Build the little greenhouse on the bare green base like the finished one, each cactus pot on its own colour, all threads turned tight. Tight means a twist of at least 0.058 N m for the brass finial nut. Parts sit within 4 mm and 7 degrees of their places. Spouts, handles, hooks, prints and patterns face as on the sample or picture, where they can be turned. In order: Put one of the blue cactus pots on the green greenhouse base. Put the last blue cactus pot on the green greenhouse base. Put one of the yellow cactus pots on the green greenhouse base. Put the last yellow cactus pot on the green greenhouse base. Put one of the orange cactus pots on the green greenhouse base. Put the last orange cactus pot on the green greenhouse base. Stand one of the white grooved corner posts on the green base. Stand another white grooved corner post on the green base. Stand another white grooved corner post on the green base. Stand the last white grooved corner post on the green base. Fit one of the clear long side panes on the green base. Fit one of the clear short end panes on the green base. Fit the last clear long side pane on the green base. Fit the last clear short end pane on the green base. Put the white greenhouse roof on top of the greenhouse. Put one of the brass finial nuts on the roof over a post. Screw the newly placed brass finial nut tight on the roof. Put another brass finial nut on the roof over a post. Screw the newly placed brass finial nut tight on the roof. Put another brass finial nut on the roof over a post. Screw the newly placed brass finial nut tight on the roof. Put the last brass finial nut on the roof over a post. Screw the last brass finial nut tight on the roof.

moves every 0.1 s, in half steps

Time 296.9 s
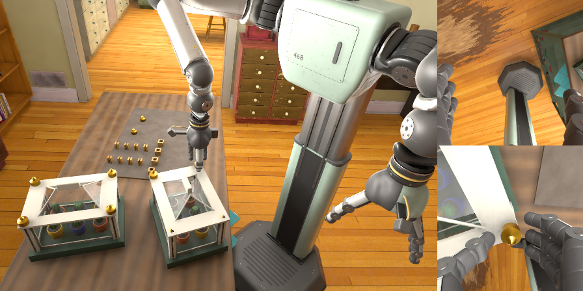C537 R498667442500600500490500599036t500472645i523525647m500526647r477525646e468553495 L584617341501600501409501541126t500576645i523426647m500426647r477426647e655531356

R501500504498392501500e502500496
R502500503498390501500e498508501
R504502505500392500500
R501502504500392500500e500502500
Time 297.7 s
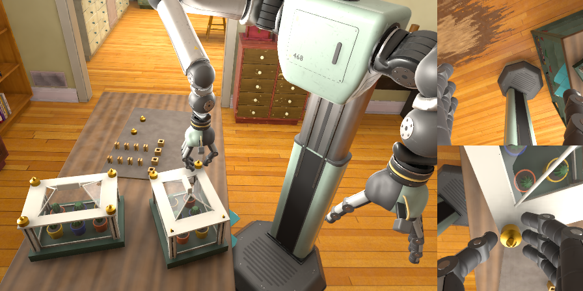C537 R498668443498600498402498479027t500477645i523521647m500521647r477521646e468553496 L584617341501600501409501541126t500576645i523426647m500426647r477426647e655531356

R501500504500480500500t500505500i500495500m500494500r500495500
R501498502500534500500t500505500i500495500m500498500r500496500
R503498500500576500500t500501500i500499500m500498499r500499500
R503500500500598500500t500506498i500498499m500495498r500498499
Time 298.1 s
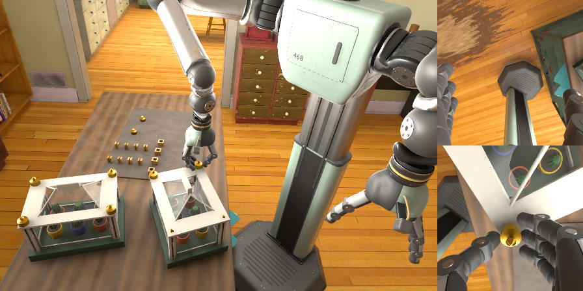C537 R499668443498600499401498512023t500479645i523517647m500520647r477518646e468554496 L584617341501600501409501541126t500576645i523426647m500426647r477426647e655531356

R500498500500606500500t500511495i500496498m500492497r500496498e497516500
R500498500500608500500t500514494i500495498m500490497r500495498
R500498500500608500500i500494498m500489497r500495499
R500498500499610498500t500512496i500496499m500488496
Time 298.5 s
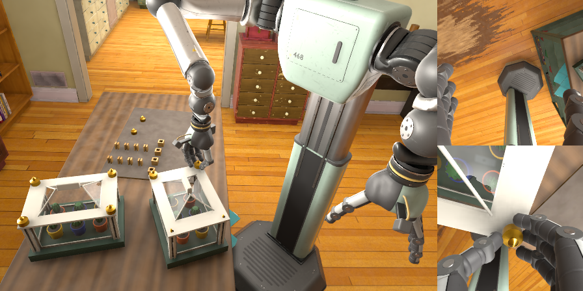C537 R499668442499600500440499580020t500483643i523512644m500521647r477513645e467559496 L584617341501600501409501541126t500576645i523426647m500426647r477426647e655531356

R497498502499610498500m500486496e497518510
R497498502500612500500r500498500
R497498502500610500500i500499500m500485495
R497498502500610500500
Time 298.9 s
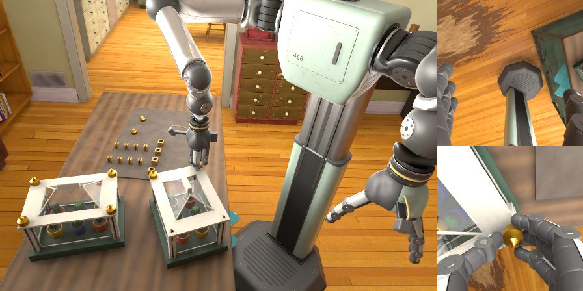C537 R498668442501600500519500598020t500484644i523510644m500521647r477511645e466563499 L584617341501600501409501541126t500576645i523426647m500426647r477426647e655531356

R498498504500608500500e497514510
R499498506500608500500
R499498506500610500500
R501498504500610500500
